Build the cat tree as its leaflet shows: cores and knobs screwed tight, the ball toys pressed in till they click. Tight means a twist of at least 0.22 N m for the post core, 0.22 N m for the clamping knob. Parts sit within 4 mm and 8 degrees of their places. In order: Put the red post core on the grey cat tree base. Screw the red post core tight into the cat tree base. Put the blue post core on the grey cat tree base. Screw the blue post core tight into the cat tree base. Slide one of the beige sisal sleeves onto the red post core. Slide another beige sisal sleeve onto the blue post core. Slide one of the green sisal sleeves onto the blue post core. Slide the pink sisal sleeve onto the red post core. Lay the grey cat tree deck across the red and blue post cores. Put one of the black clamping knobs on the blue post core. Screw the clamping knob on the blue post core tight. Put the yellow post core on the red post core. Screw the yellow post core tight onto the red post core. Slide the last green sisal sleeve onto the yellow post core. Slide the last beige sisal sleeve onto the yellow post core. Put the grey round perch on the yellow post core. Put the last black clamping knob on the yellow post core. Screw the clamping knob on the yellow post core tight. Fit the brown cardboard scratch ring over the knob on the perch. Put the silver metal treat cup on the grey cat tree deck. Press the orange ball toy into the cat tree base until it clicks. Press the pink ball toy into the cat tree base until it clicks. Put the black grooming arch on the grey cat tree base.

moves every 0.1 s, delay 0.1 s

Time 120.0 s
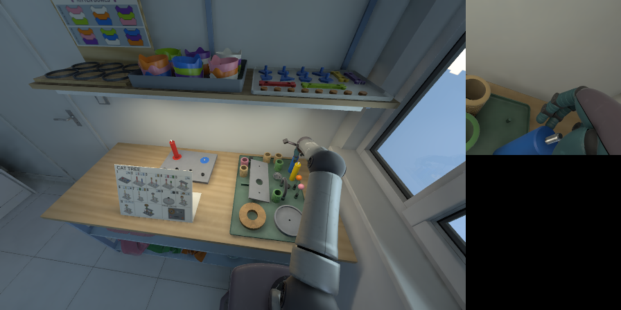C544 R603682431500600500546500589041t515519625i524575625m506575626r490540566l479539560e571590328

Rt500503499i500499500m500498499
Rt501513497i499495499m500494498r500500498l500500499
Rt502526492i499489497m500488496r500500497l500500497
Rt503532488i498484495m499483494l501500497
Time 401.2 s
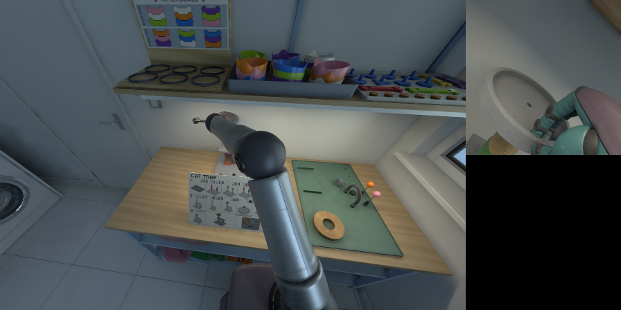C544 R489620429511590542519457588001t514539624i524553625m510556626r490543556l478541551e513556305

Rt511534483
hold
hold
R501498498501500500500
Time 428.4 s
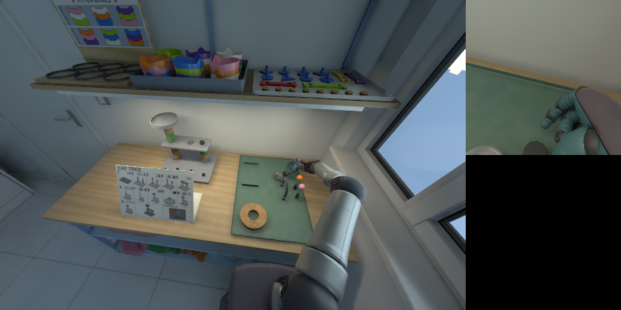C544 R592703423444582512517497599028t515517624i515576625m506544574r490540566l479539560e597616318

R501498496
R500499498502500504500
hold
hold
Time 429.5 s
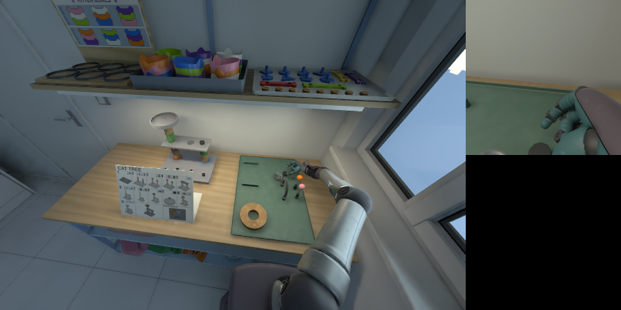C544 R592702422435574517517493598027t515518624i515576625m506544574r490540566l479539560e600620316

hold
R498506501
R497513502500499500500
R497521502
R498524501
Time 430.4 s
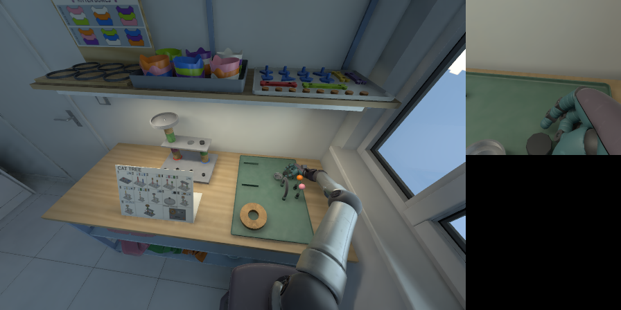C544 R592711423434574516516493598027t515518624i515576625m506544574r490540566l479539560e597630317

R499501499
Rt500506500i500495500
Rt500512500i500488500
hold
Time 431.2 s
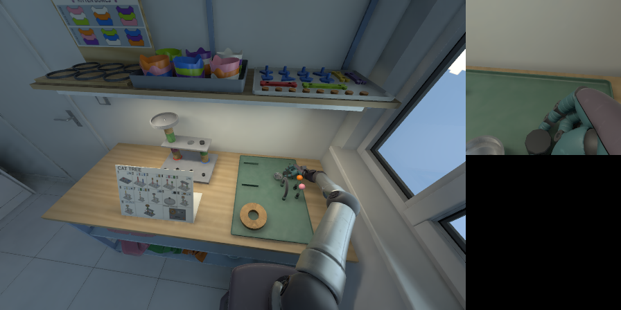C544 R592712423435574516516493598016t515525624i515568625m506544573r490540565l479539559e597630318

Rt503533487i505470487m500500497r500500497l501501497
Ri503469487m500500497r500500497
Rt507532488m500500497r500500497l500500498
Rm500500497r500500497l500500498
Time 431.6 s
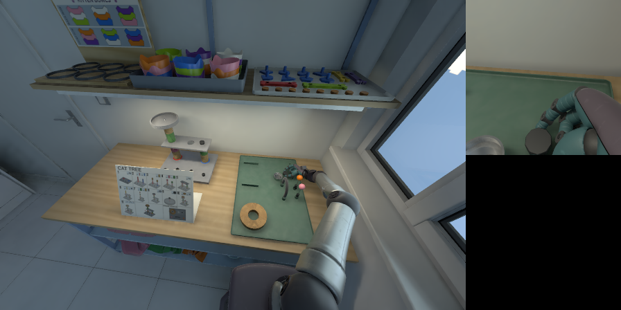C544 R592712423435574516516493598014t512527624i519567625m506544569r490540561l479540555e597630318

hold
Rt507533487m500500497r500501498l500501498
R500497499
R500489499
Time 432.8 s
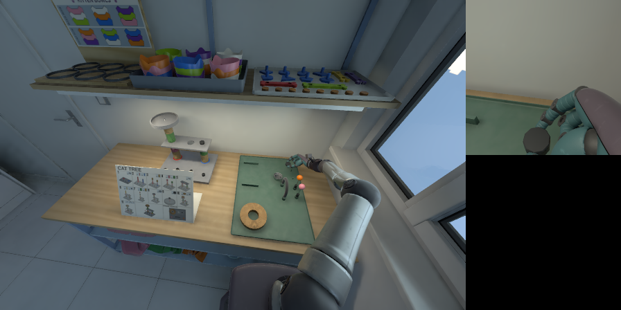C544 R592683423435574516517493598013t514528624i526567625m506545563r490542556l478542551e599603314

R499431499t510531488i493469486
R499444498t513531488
R499458499
R499474499i504471488
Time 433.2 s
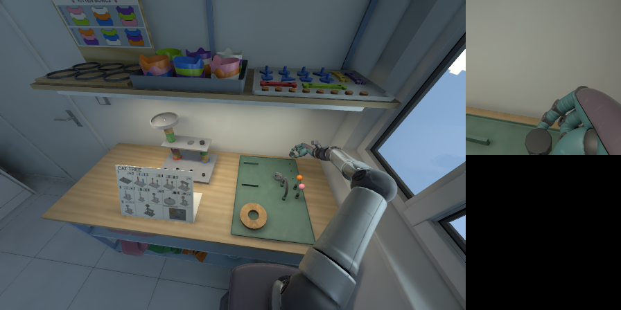C544 R592663423435574516517493598015t519526624i516567625m506545563r490543556l478542551e597591311

Rt501531488i504473489
Rt498529489i504475490
Rt497527490i504476491
Rt497526491
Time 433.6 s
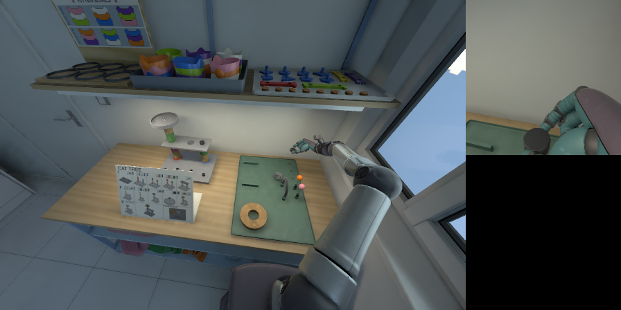C544 R592658423435574516516493598014t522527624i515567625m506545563r490543556l478542551e596589311

hold
Rt498527490i504474491 B500501500
B500505500
Rt499528490i505473490 B500513500
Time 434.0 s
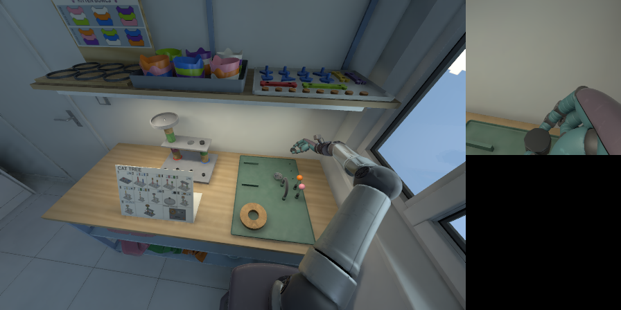C544 R592658423435574516516493598015t519527624i515568625m506545563r490543556l478542551e596589311

B500522500
B500532500
Rt499527490 B500541500
Rt499528489i504472489 B500548499
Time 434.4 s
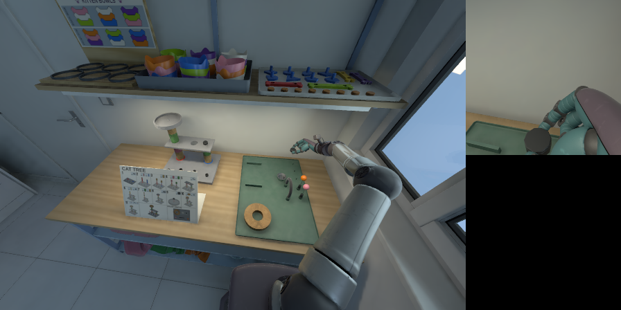C544 R591658423434574516516493598015t518527624i516568625m506545563r490543556l478542551e593589311

B500554499
Rt501529489i504471489 B500560500
B499565500
B499569499
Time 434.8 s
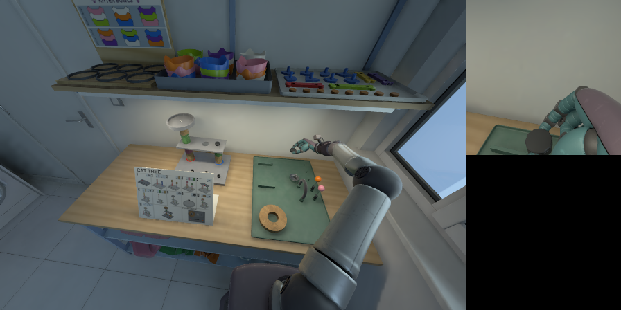C544 R591658423434574516516493598015t516527624i514568625m506545563r490543556l478542551e592589311

B500571499
Rt501528490i505472490 B500572500
B500572500
B500571499
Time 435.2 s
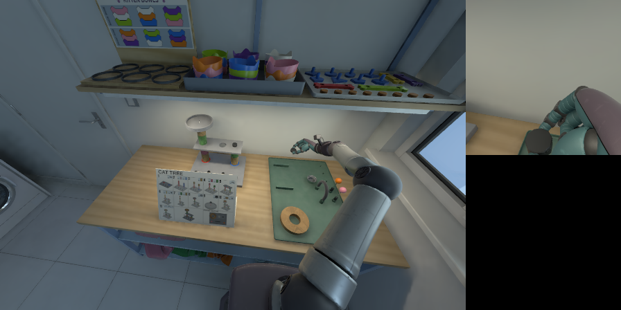C544 R592658423435574516516493598015t516527624i515568625m506545563r490543556l478542551e596589311

B500568499
B500564500
Rt502527491i505473490 B499559500
B500553499
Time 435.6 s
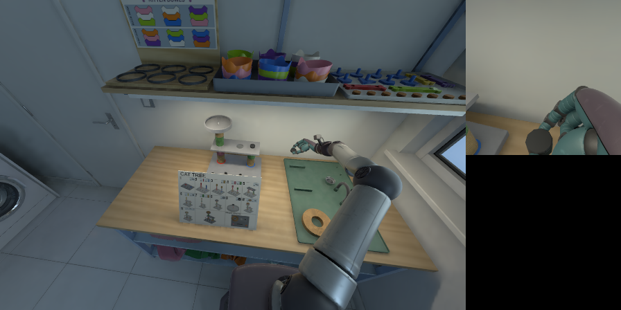C544 R592658423435574516516493598015t515527624i515568625m506545563r490543556l478542551e594589311

B500547499
Rt503528490i503472489 B500539500
Rt505530489i503470488 B499530500
R501499498 B500521500
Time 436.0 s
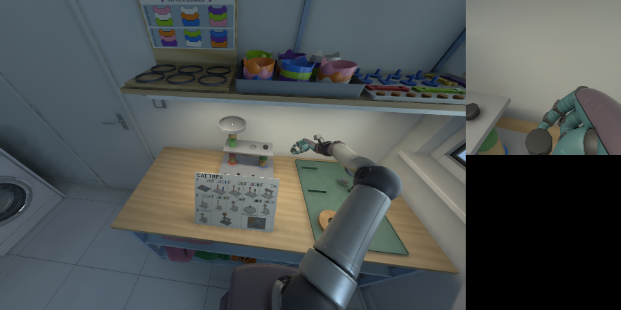C544 R592658423435574516516493598015t513527624i515568625m506545563r490543556l478542551e596589311

B500512500
hold
hold
hold
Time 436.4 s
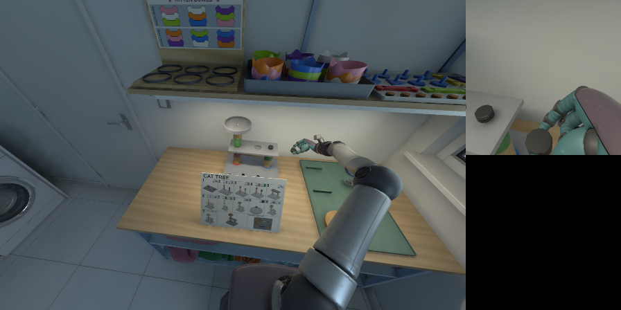C544 R592658423435574516516493598015t514527624i516568625m506545563r490543556l478542551e597589311

hold
Ri504471489
hold
hold
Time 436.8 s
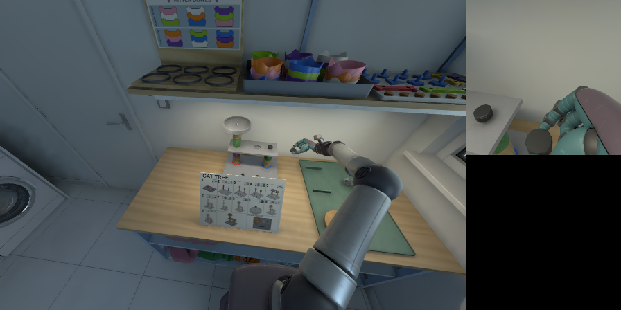C544 R592658423435574516516493598015t514527624i516568625m506545563r490543556l478542551e596589311

hold
R493490501
R486480505
R474465511t506530489
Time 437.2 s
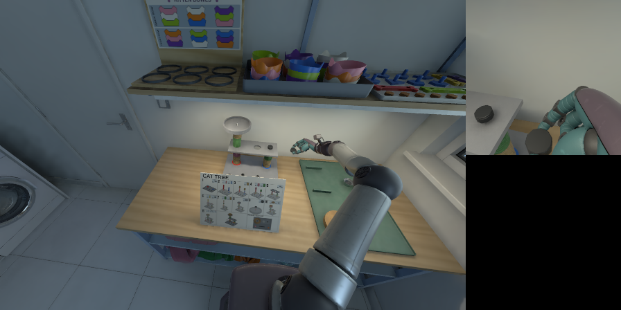C544 R590656424434574516517493598015t514527624i516568625m506545563r490543556l478542551e595588311

R465454518500499500500
R456447525500498501500
R451445531500498502500
R444447534501497503500
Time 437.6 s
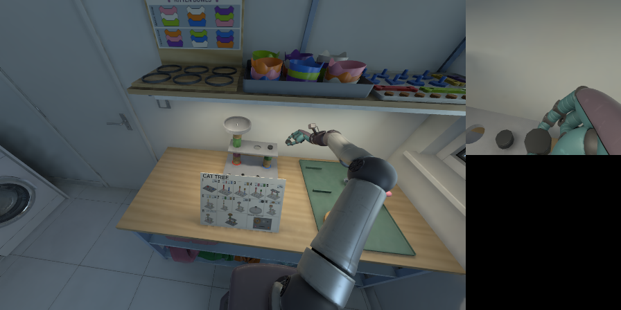C544 R579641431434573515515493599015t517526624i516567625m506545563r490543556l478542551e587582314

R440452534501497503500
R433459529501497503500
R427465524501497503500
R421472517501497503500
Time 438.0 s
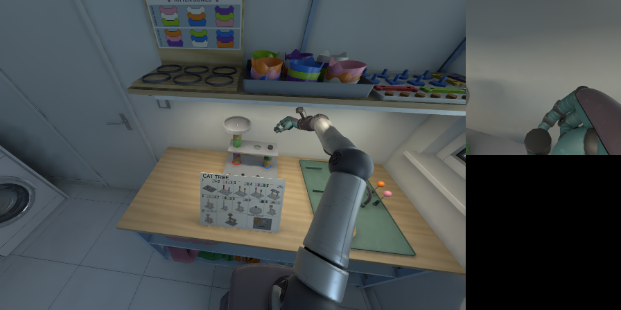C544 R559628441431571513512493599015t517526624i516567625m506545563r490543556l478542551e576580321

R419477513501498503500
R418481511500498503500
R418484511500498503500
R424488512
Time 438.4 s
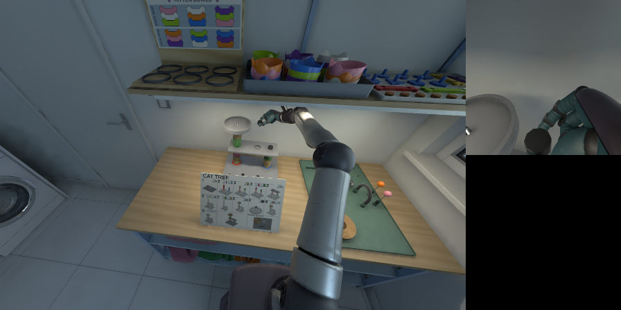C544 R534622445429569511510493599015t517526624i516567625m506545563r490543556l478542551e565578324

R431493513
R445498512500499501500
R459500511
R475501507
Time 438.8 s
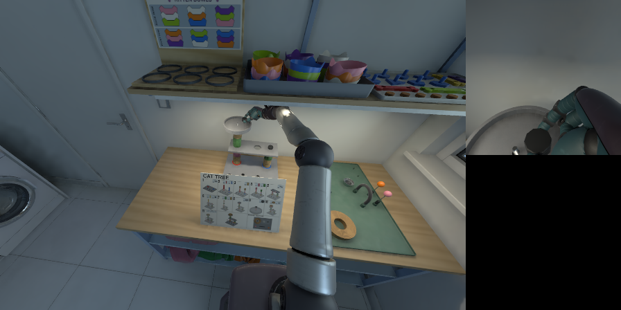C544 R515620450428568511508494599015t517526624i516567625m506545563r490543556l478542551e555580328

hold
Rt502530489
hold
hold
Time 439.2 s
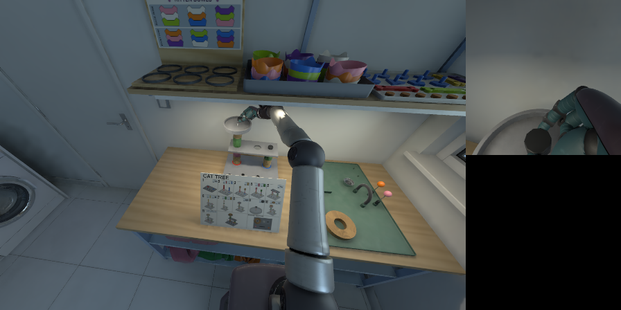C544 R511621451427568510508494599015t516526624i516567625m506545563r490543556l478542551e553582329

hold
hold
R503499498
R504499498
hold
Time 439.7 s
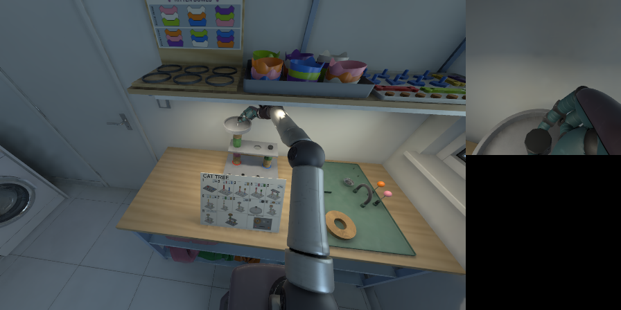C544 R512621451427568511508494599015t516526624i516567625m506545563r490543556l478542551e553582329

hold
hold
R496500497500500496500
R491500495499500492500
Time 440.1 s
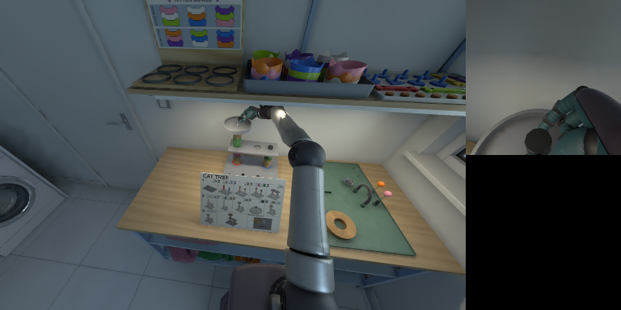C544 R512621451428568511508494599015t516526624i516567625m506545563r490543556l478542551e553581329

R486501493499500489500
R485501493499500489500
R490501494499500491500
hold
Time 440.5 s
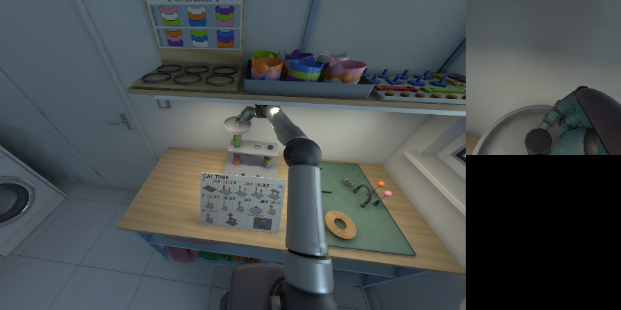C544 R508622449436576510508494600015t516526624i516567625m506545563r490543556l478542551e548578328

hold
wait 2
R500499498
R499499498
hold
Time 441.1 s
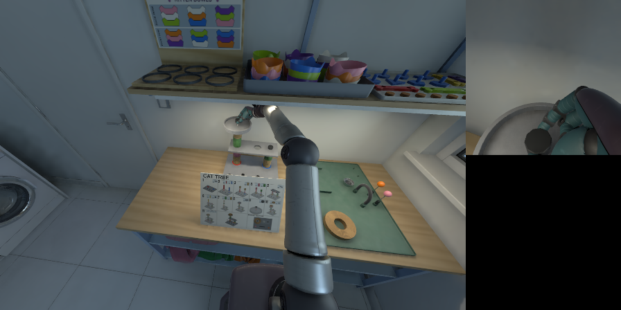C544 R508622449438578509508494600015t516526624i516567625m506545563r490543556l478542551e547578328

hold
R501501498
R501503498
R501505498
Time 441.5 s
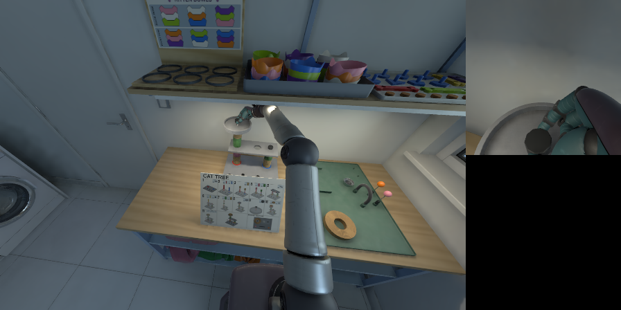C544 R507622449438578509507494600015t516526624i516567625m506545563r490543556l478542551e547578328

R501505499
hold
hold
hold
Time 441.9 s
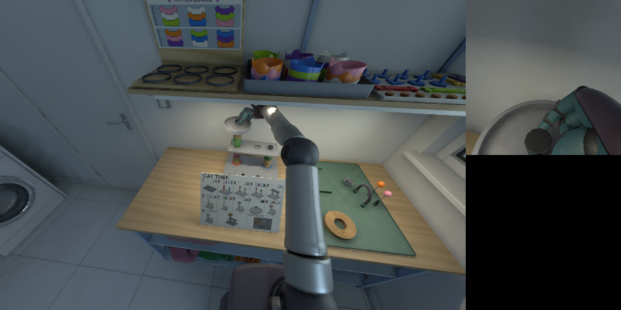C544 R507624449438578509507494600015t516526624i516567625m506545563r490543556l478542551e547578328

R501499498
hold
hold
hold
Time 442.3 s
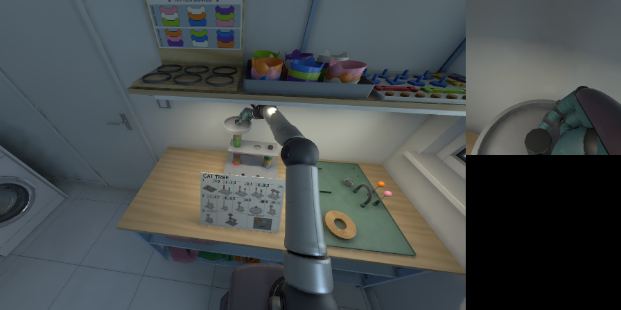C544 R507624449438578509507494600015t516526624i516567625m506545563r490543556l478542551e547578328

hold
R501500498
R501501498500502501500
R501501498501509503500
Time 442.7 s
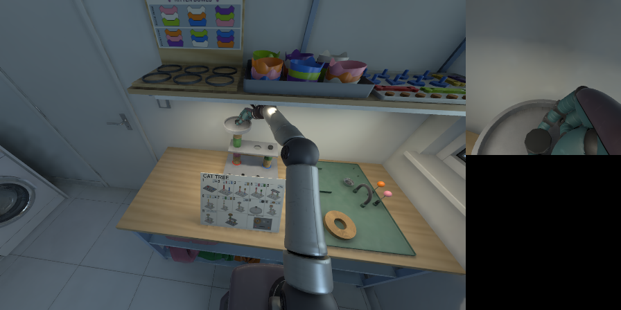C544 R507624449438578509508494600015t516527624i516567625m506545563r490543556l478542551e547578328

R500501496501519506500
R499501495501530505500
R498501493501537503500
R498501493501541501500e423473474
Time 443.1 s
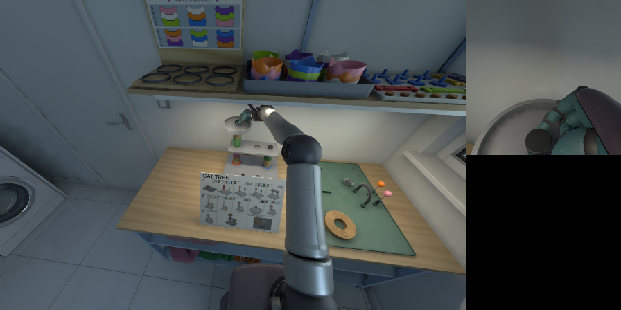C544 R507625449437575522528495596015t516527624i516568625m506545563r490543556l478542551e540569323

R498501494501542500500e408489476
R498499495501539500500t502518495i502482495e408504479
R498498496501531500500t500503499i500497499e423514485
R498498497501522500500t499498500i500502500e445516490
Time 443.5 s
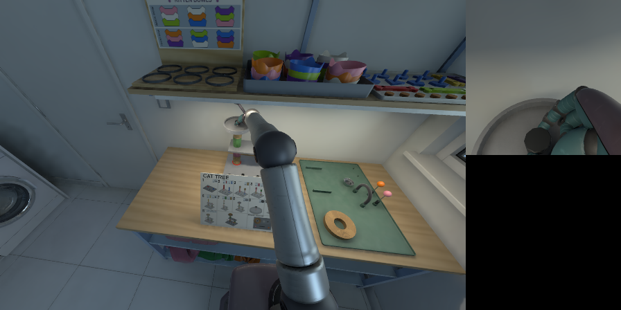C544 R508625449452574546565495576015t517527624i517568625m506545563r490543556l478542551e515567316

R499497498t499496500i500503500
R503497495t500491500i500506500m500500502r500499501l500499501
R510498487t500492500i499506500m500499506r500499502l500500503
R517499485500499499500t500496500i499503500m500498507r500498506l500499503
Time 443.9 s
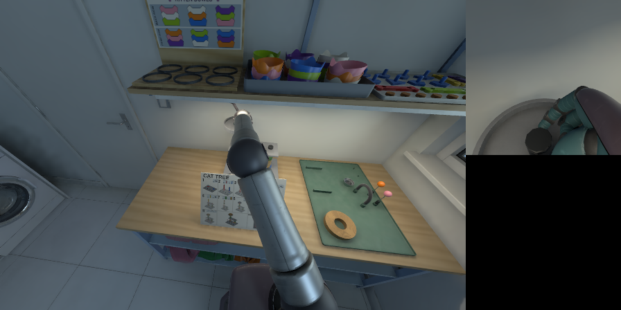C544 R508624448459574553575494566024t516520624i516574626m506545564r490542556l478541552e508568314

R522500494500494499500t499500500i499500500m500499507r500499504l501497504
R519500508500488500500m500500505r500497504l501498505
R506500520500484500500m500501504r500498503l500500503
R490498525500482500500r500499503l500501503
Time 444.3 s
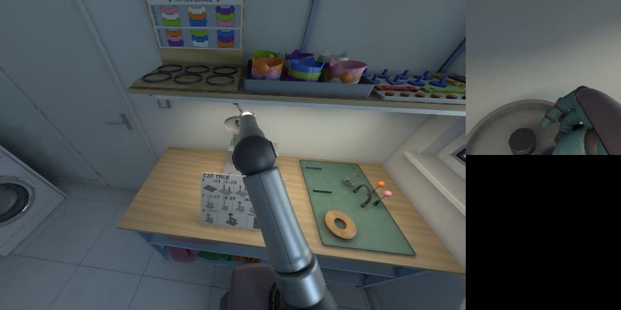C544 R513625447456574550570494571026t515519624i515575626m506543572r490540562l479539557e518565316

R477497525501482500500l500500502
R470498520501482501500r500500502
R470499509501483501500t506508500r500501501
R476499494501482501500t504508500r500501501
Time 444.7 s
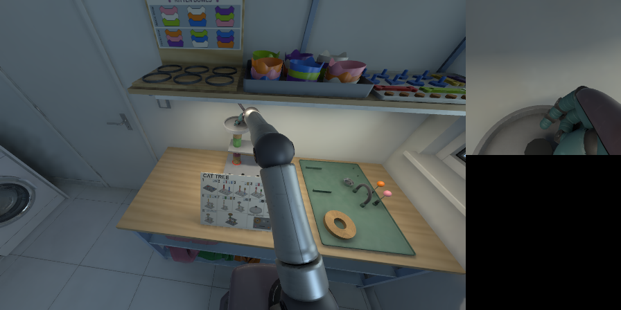C544 R506625454447574541555494583029t514515624i515575626m506544574r490539565l478539559e528571323

R485497477501482501500t501503500r500501501l501500500
R496497470500482501500t499500500
R512499473500482500500
R526499480500482500500t499499500r500500501
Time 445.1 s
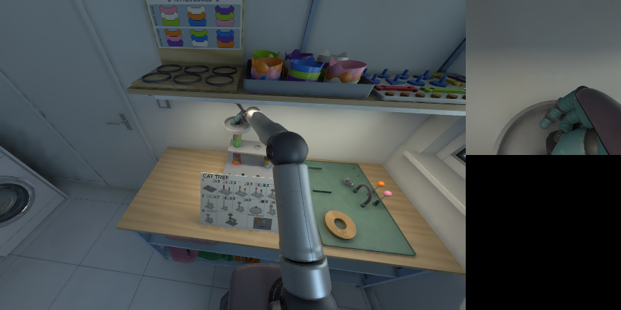C544 R501625448440574530539494592025t515520624i515575626m506544574r490540566l479539560e539567321

R537498487500481500500
R541498494500481500500i499495499
R538497506501482501500i499490499
R527497518501484501500i500488499
